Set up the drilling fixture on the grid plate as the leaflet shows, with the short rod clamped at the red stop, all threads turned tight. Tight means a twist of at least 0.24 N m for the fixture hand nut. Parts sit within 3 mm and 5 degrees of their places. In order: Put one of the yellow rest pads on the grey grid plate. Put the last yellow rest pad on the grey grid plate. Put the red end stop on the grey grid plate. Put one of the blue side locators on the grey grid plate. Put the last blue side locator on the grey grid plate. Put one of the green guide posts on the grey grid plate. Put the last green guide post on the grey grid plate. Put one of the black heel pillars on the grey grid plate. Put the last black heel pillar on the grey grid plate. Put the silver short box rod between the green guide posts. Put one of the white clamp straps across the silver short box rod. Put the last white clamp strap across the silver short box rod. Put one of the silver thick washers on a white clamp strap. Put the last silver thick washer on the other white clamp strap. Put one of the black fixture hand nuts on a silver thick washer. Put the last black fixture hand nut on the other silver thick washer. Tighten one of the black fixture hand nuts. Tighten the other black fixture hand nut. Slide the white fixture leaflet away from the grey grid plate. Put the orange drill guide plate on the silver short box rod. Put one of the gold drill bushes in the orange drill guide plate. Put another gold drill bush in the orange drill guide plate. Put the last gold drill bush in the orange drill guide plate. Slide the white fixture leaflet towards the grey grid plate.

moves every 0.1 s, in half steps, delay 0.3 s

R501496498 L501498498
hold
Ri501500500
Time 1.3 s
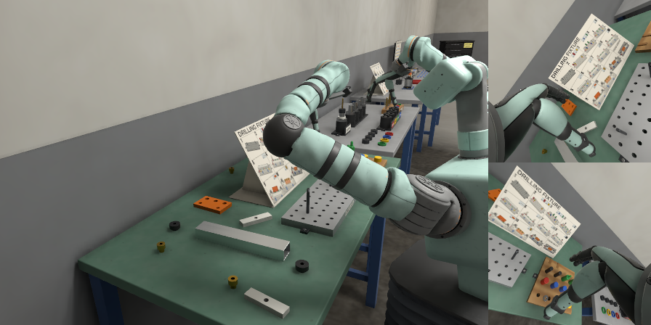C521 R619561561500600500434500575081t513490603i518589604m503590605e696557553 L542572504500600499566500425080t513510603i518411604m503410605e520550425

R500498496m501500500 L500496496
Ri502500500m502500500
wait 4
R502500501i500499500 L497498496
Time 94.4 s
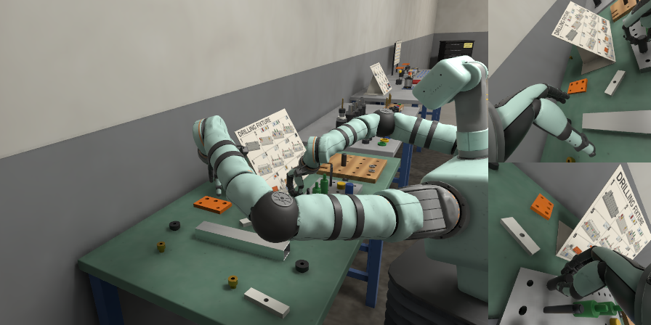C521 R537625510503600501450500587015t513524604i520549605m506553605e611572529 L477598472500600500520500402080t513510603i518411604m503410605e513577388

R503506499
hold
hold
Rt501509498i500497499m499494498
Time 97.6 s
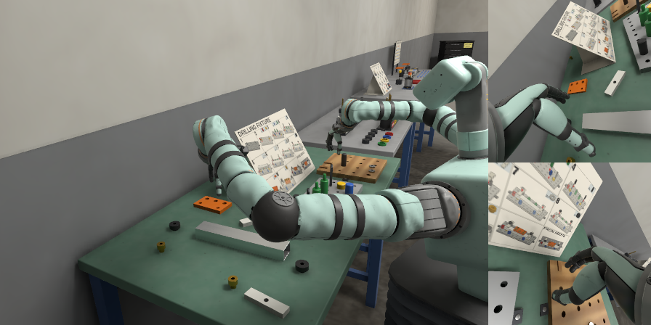C521 R587614587501600500468501595045t513511604i520568605m506568605e668574561 L477598472500600500520500402080t513510603i518411604m503410605e513577388

R550516573502506501500
R538518556502504501500
R527520534
R514512516502502501500
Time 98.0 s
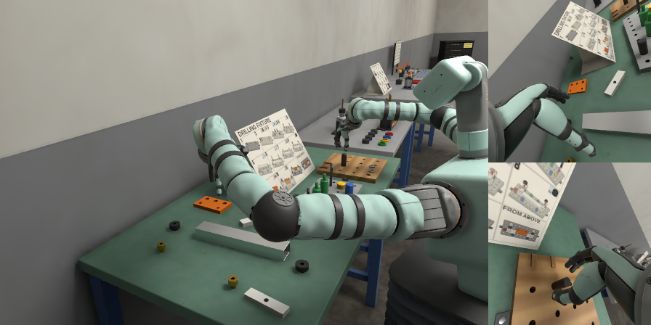C521 R599617605501600499473501596045t513511604i520568605m506568605e677577562 L477598472500600500520500402080t513510603i518411604m503410605e513577388

R504502502
hold
hold
hold
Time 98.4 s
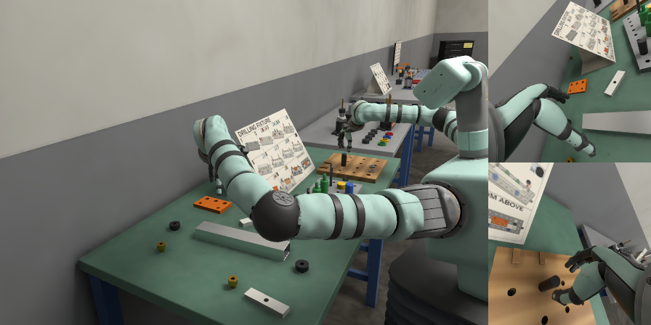C521 R604620612500600500474500597045t513511604i520568605m506568605e680580562 L477598472500600500520500402080t513510603i518411604m503410605e513577388

hold
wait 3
R499512497t500506500i500495500m500495500
R499526497
R501528498i500495500m500495500
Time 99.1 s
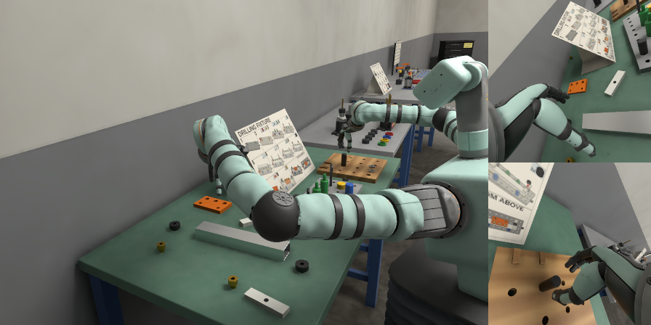C521 R603621612500600500474500597045t513511604i520568605m506568605e680580562 L477598472500600500520500402080t513510603i518411604m503410605e513577388

R500524500t500504500i500495500m500495500
R501518498t500504500i500495500m500495500
R504512497i500495500m500495500
R503504499t500504500i500495500m500495500
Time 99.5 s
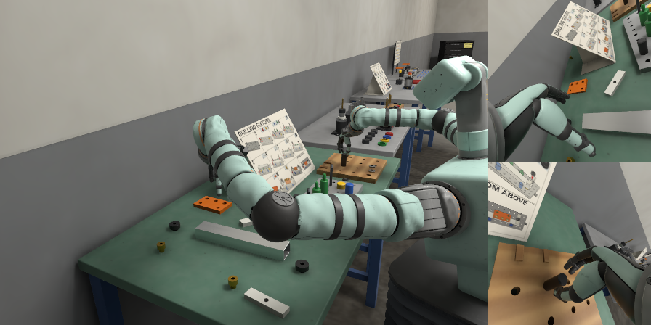C521 R603625612500600500474500597035t513516604i520563605m506563605e680582562 L477598472500600500520500402080t513510603i518411604m503410605e513577388

Rt500504500i500495500m500495500
Rt500504500i500495500m500495500
Rt500504500i500495500m500495500
Rt500504500i500495500m500495500
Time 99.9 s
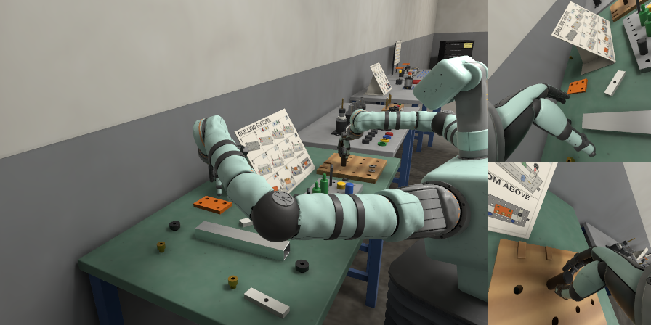C521 R603629612500600500474500597024t513520604i520556605m506557605e680583562 L477598472500600500520500402080t513510603i518411604m503410605e513577388

Rt500501500i500499500m500499500
Rt500506499i499498499m500498499
Rt501511497i499496498m499495497
Rt501514496i499494498m499494497
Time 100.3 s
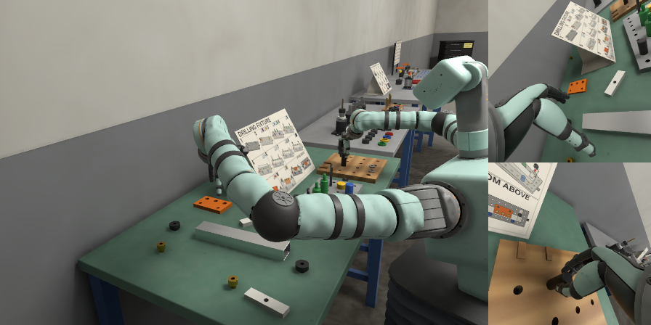C521 R603629612500600500474500597018t513522605i520552606m506553606e680583562 L477598472500600500520500402080t513510603i518411604m503410605e513577388

hold
R502494496t501513496i499492498m500493497
R502488496
R503472499
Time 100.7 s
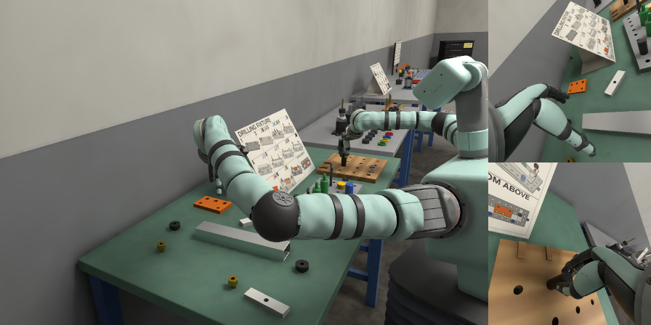C521 R603629612500600500474500597016t513524604i520552605m505552605e680583562 L477598472500600500520500402080t513510603i518411604m503410605e513577388

R500458496
R490458481t500509497i499495498m500495498
R478466464t500510497m500494498
R464476443t500512497i499494498
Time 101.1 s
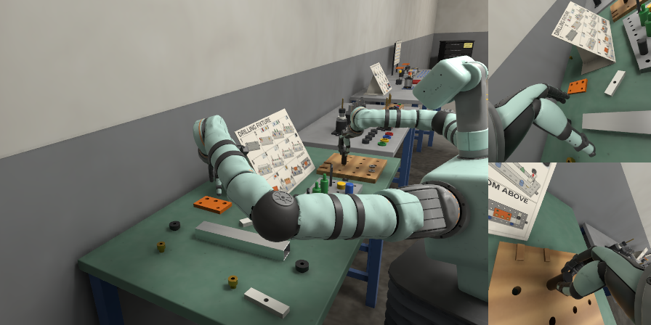C521 R603625612500600500474500597015t513524604i520551605m505552605e680582562 L477598472500600500520500402080t513510603i518411604m503410605e513577388

R452484428t501514496i499493498m500493497
R447486420
R446486418
R446490418e444484495
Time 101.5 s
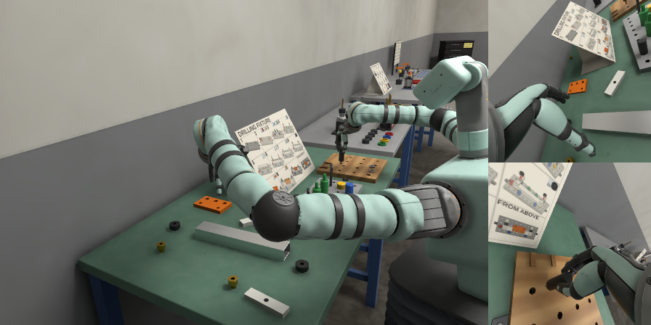C521 R596620603500600500474500597016t513524604i520551605m506552605e677579562 L477598472500600500520500402080t513510603i518411604m503410605e513577388

R446492418
R446492418
R448494419
R450498422
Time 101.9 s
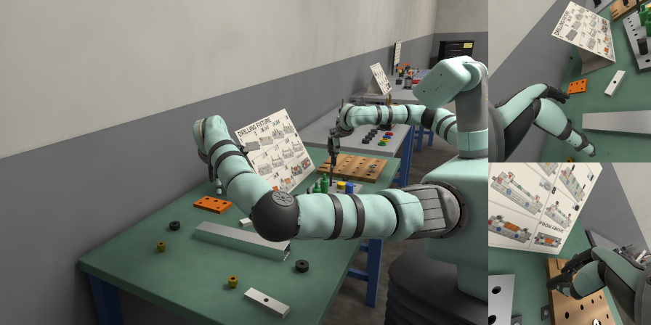C521 R584618585500600501474499597015t513524604i521551605m506552605e667577562 L477598472500600500520500402080t513510603i518411604m503410605e513577388

R456504429
R468514449
R483522468
R494512486
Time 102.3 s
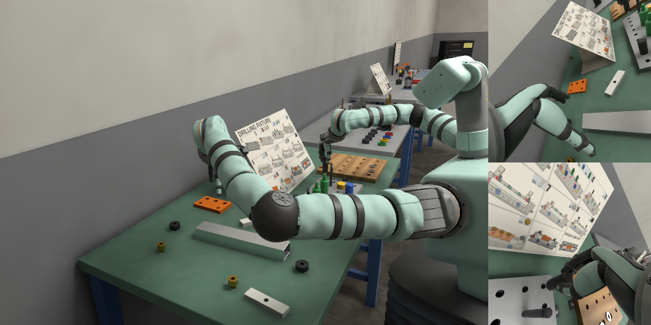C521 R573618569500600500474500597015t513524604i521551605m506552605e654574559 L477598472500600500520500402080t513510603i518411604m503410605e513577388

R502502496
hold
hold
Rt503514496
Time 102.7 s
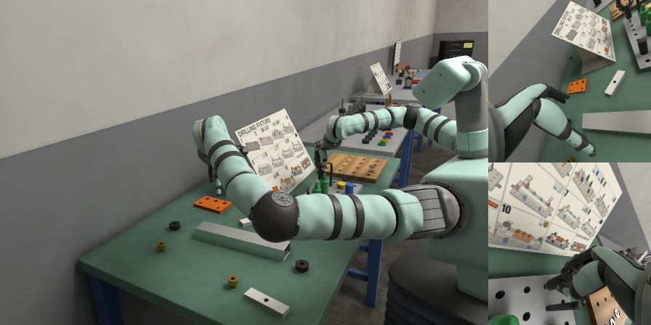C521 R568622562500600500474500597015t513524604i521551605m506552605e647575557 L477598472500600500520500402080t513510603i518411604m503410605e513577388

hold
hold
R504494502
hold
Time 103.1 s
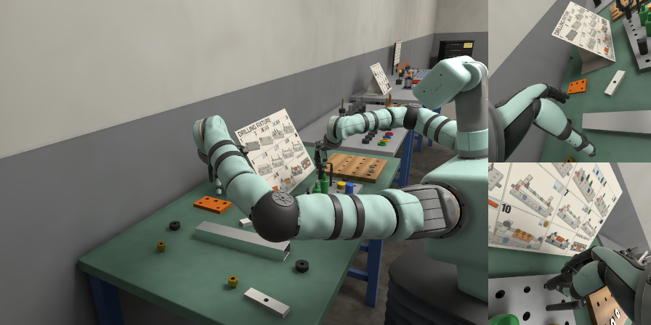C521 R568622562500600500474500597015t513524604i521551605m506552605e647575557 L477598472500600500520500402080t513510603i518411604m503410605e514577388

R504496500
hold
hold
R503500499
R504504502
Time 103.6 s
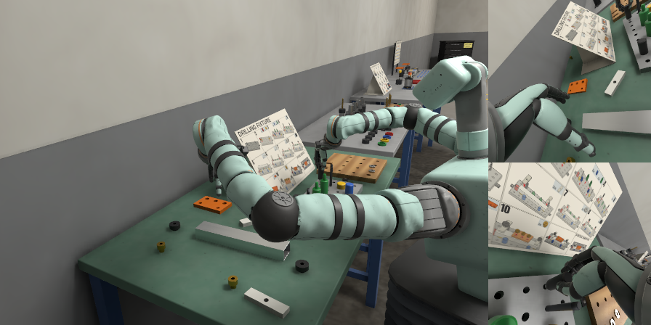C521 R568622562500600500474500597015t514524604i521551605m506552605e648575557 L477598472500600500520500402080t513510603i518411604m503410605e513577388

R504504502
R503504499
R504504497
R503504499
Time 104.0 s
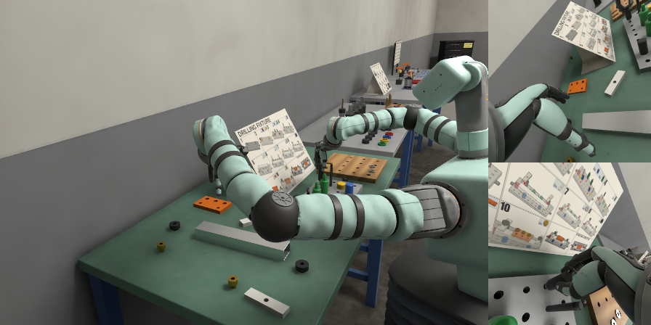C521 R568623562500600500474500597015t514524604i521551605m506552605e648575557 L477598472500600500520500402080t513510603i518411604m503410605e513577388

hold
hold
hold
R505504498
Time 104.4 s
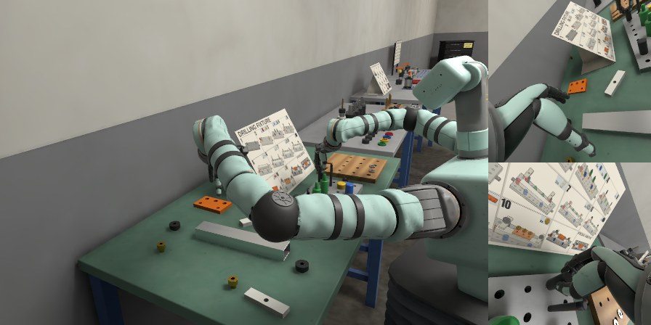C521 R568625562500600500474500597015t514524604i521551605m506552605e647576558 L477598472500600500520500402080t513510603i518411604m503410605e513577388

R505514498
R503512499
R503506499
R503502499
hold
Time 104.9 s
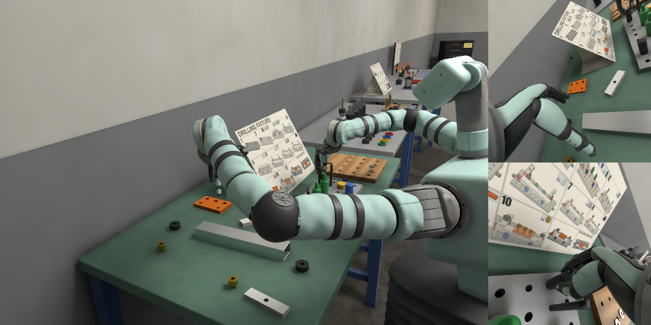C521 R568627562500600500474500597015t514524604i521551605m506552605e648577558 L477598472500600500520500402080t513510603i518411604m503410605e513577388

hold
hold
hold
Li501500500
Lm501500500
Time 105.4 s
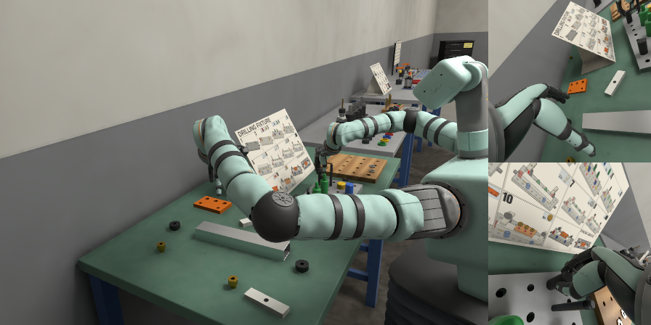C521 R568628562500600500474500597015t514524604i521551605m506552605e647578558 L477598472500600500520500402080t513510603i518411604m503410605e513577388

Li502500500m502500500
hold
Rt500514496m499494498
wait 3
Rt500507498i499496499m500497499 L512512499500504500500t500496501i500507501m500505500
R504496500t501500500i500499500m501500500 L521528499500510500500
Rt500499500i500501500m500501500 L523532499500520500500t500496501m500505500
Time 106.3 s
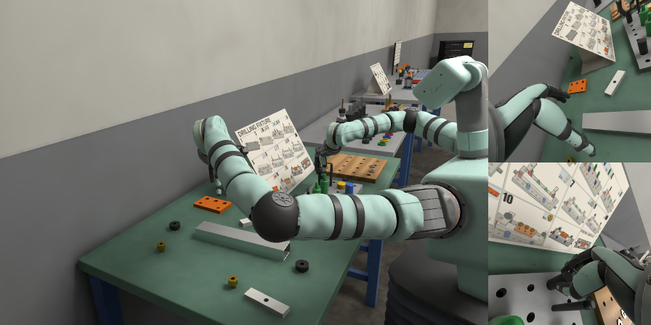C521 R568628562500600500474500597015t513524604i521551605m505552605e647578558 L477598472500600500520500402080t513510603i520411604m505410605e513577388

Rt500499500i500502500m500502500 L522530498500528500500t500495501m500501500
R503496499t500498500i500502500m500502500 L523532499500532500500t500485502i500506501m500506500
R503490499t500497500i500503500m500503500 L523536499500532500500t500497501i500501500m500502500
R503470499t499492500i500510500m500508500 L526542498500532500500t500490501i500505501m500506500
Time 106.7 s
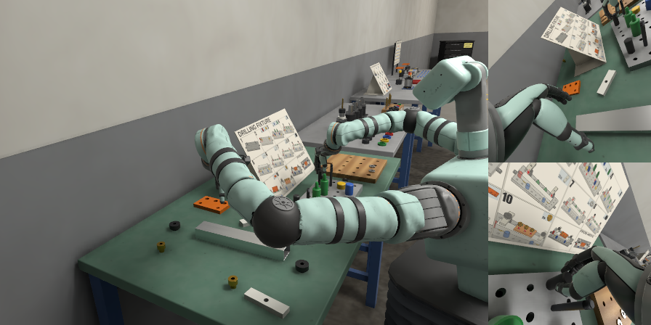C521 R568628562500600500474500597018t514522604i521552606m506553605e647578558 L481604471500600500509500400077t513506604i520418605m505416605e514579386

R505448503500498500500t499494500m500508500 L530546500500532500500t500506498i500497499m500499500
R519436516500492500500t499497500i499506500 L528546499500532500500
R535432532500484500500 L526544498498532499500
R548436547500476500500 L525542500498528499500i500498500
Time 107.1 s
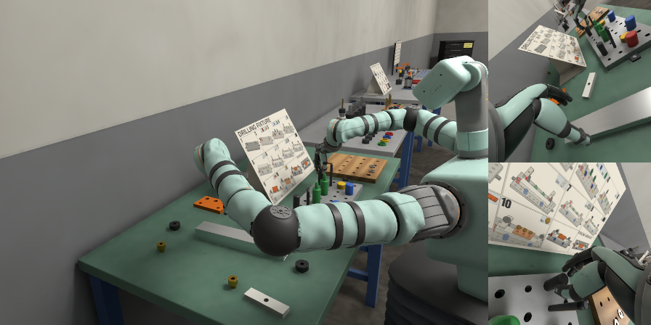C521 R568624562500600500474500597029t513518604i521559606m506559605e647577558 L485614471500600500484500401063t513497606i520422606m505420605e513583385

R555444558500472500500 L521538499500524500500t500501500
R562452564500470500500 L517538498500518500500
R563456565500470500500 L513534498500512500500
R563458565500470500500 L507520499
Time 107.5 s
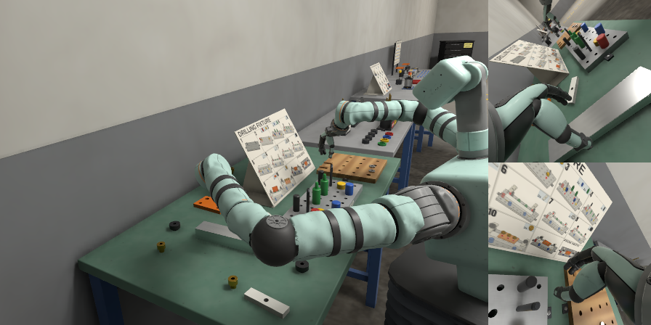C521 R574611569500600500463500593034t513516604i520563606m506563605e658572560 L490623471500600500464500407072t513503604i520418605m505418605e513589386

R561462561498470499500
R553470555500472500500 L503496499
R544478545500476500500
R536490535500484500500
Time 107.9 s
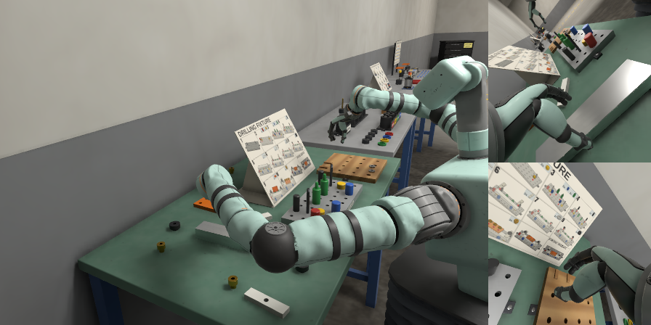C521 R589601585500600500440500580034t513516604i520563606m506563605e675572561 L492631471500600500455500411073t513504604i520418605m505418605e513593387

R527502525500490500500
R513502514
R505500503
hold
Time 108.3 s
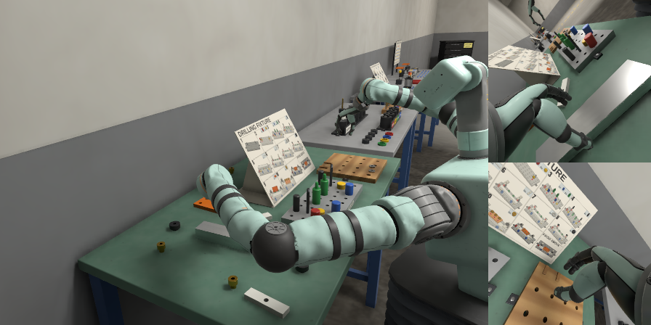C521 R598598594500600500428500570034t513516604i520563606m506563605e684573561 L492631471500600500455500411073t513504604i520418605m505418605e513593387

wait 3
R501496498
R499496497
hold
hold
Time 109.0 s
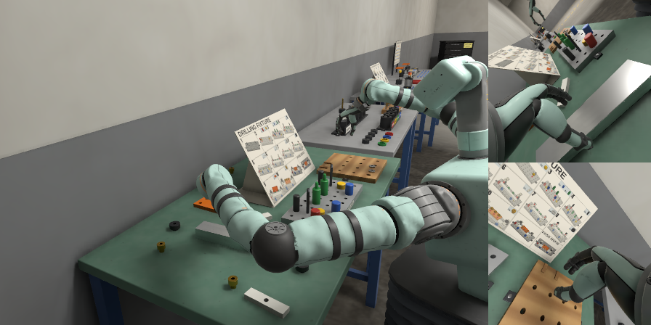C521 R599598595500600500428500569034t513516604i520563606m506563605e685574561 L492631471500600500455500411073t513504604i520418605m505418605e513593387

hold
L504514497t500494500i500505500m500505500
L502530496
L501532498i500505500m500505500
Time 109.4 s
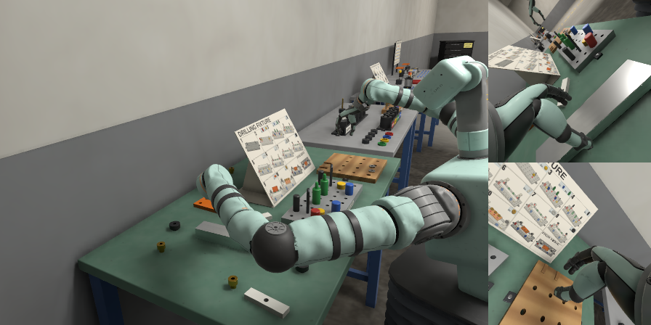C521 R598598595500600500428500569034t513516604i520563606m506563605e685574561 L492631471500600500455500411073t513504604i520418605m505418605e513593387

L501530498t500495500i500505500m500505500
L503522499t500495500i500505500m500505500
L503514499t500495500i500505500m500505500
Lt500495500i500505500m500505500
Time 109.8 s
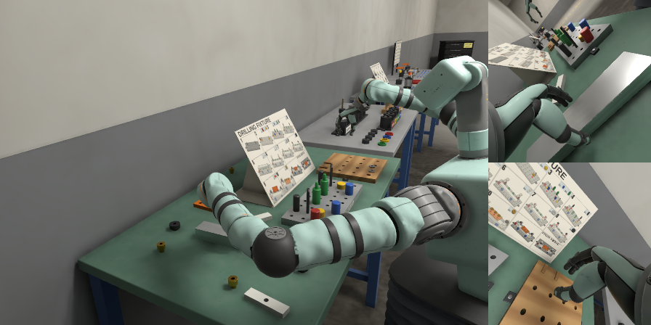C521 R598598595500600500428500569034t513516604i520563606m506563605e685574561 L492637471500600500455500411062t513498604i520423605m505423605e513595387

Lt500495500i500505500m500505500
Lt500495500i500505500m500505500
Lt500495500i500505500m500505500
Lt501486499i500506500m500506499
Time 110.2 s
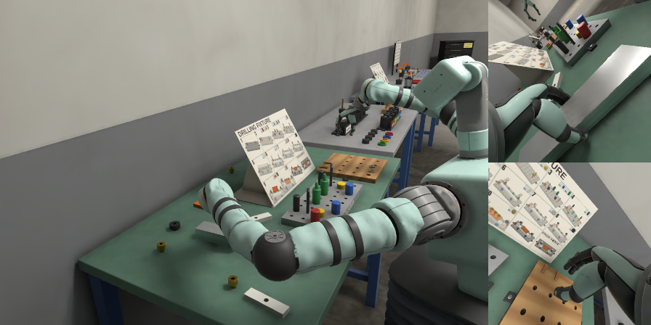C521 R598598595500600500428500569034t513516604i520563606m506563605e685574561 L492640471500600500455500411050t513492604i520429605m505429605e513597387

Lt502471494i499513498m500513497
L502498496t503460487i498520496m499519494
hold
Lt504460485i498522495m499521493
L501496498
L501494498
L503486499
